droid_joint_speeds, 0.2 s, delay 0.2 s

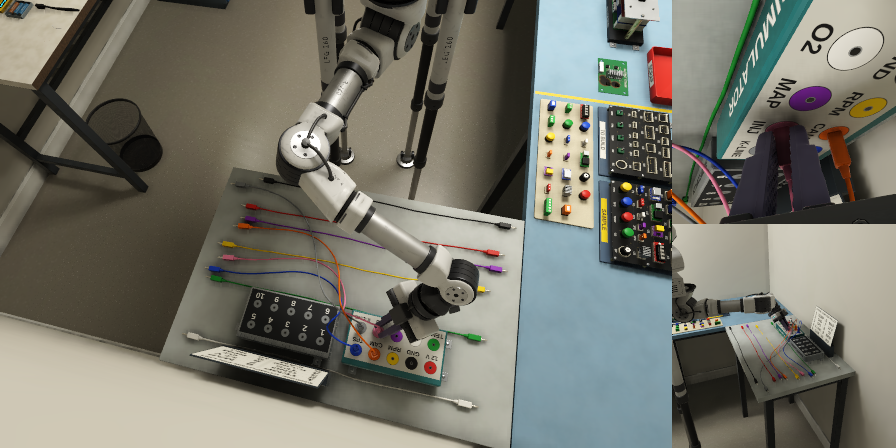R joints 31 92 -106 93 -119 98 -52, 823 9 57, 28 -56 -78, 90 43 1, 11. Torso joints 663. Base. Camera 967 -36 952, -39 -7 -92, -6 100 -5

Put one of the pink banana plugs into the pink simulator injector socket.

[-0.01, -0.01, 0.00, -0.02, 0.00, -0.01, -0.01, 0.77, 0.000, 0.000, 0.000, 0.00]
